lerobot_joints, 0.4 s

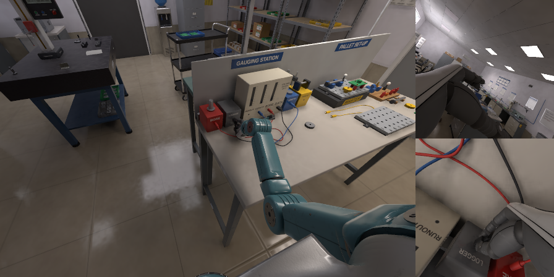R joints 29 5 17 84 10 -59 170, 645 -392 54, 99 -13 -7, -6 8 -100, 0, tips 12 38 124, 16 60 125, 7 44 63. L joints 103 127 6 144 88 -94 120, 142 417 633, 99 12 -4, 10 -92 -37, 96, tips 15 12 123, 21 -106 124, 4 -106 125. Torso joints 335. Base. Head -22 45. Camera 134 -30 543, 66 -27 -71, -38 -93 0
{"right_j1.pos": 28.8, "right_j2.pos": 5.2, "right_j3.pos": 16.9, "right_j4.pos": 83.6, "right_j5.pos": 10.4, "right_j6.pos": -59.0, "right_j7.pos": 169.5, "right_grip.pos": 0, "right_thumb_x.pos": 12.3, "right_thumb_y.pos": 37.9, "right_thumb_z.pos": 123.9, "right_index_x.pos": 15.6, "right_index_y.pos": 59.8, "right_index_z.pos": 125.1, "right_middle_x.pos": 6.7, "right_middle_y.pos": 44.1, "right_middle_z.pos": 63.1, "left_j1.pos": 102.7, "left_j2.pos": 126.7, "left_j3.pos": 6.2, "left_j4.pos": 143.6, "left_j5.pos": 87.7, "left_j6.pos": -93.6, "left_j7.pos": 119.6, "left_grip.pos": 100, "left_thumb_x.pos": 15.1, "left_thumb_y.pos": 12.0, "left_thumb_z.pos": 123.1, "left_index_x.pos": 21.2, "left_index_y.pos": -105.6, "left_index_z.pos": 124.3, "left_middle_x.pos": 4.1, "left_middle_y.pos": -106.2, "left_middle_z.pos": 125.3, "t1.pos": 334.5, "forward.pos": 0.0, "left.pos": 0.0, "turn_left.pos": 0.0, "pan.pos": -22.2, "tilt.pos": 44.9}

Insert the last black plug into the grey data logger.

{"right_j1.pos": 31.9, "right_j2.pos": 8.8, "right_j3.pos": 19.5, "right_j4.pos": 78.0, "right_j5.pos": 23.7, "right_j6.pos": -62.5, "right_j7.pos": 163.8, "right_grip.pos": 0, "right_thumb_x.pos": 17.3, "right_thumb_y.pos": 60.1, "right_thumb_z.pos": 115.8, "right_index_x.pos": 19.6, "right_index_y.pos": 38.8, "right_index_z.pos": 117.1, "right_middle_x.pos": 6.8, "right_middle_y.pos": 45.1, "right_middle_z.pos": 63.1, "left_j1.pos": 102.2, "left_j2.pos": 126.7, "left_j3.pos": 6.3, "left_j4.pos": 143.8, "left_j5.pos": 87.5, "left_j6.pos": -93.5, "left_j7.pos": 119.9, "left_grip.pos": 100, "left_thumb_x.pos": 15.1, "left_thumb_y.pos": 11.9, "left_thumb_z.pos": 123.1, "left_index_x.pos": 21.2, "left_index_y.pos": -105.6, "left_index_z.pos": 124.3, "left_middle_x.pos": 4.1, "left_middle_y.pos": -106.1, "left_middle_z.pos": 125.3, "t1.pos": 334.5, "forward.pos": 0.0, "left.pos": -0.2, "turn_left.pos": 0.0, "pan.pos": -22.2, "tilt.pos": 44.9}
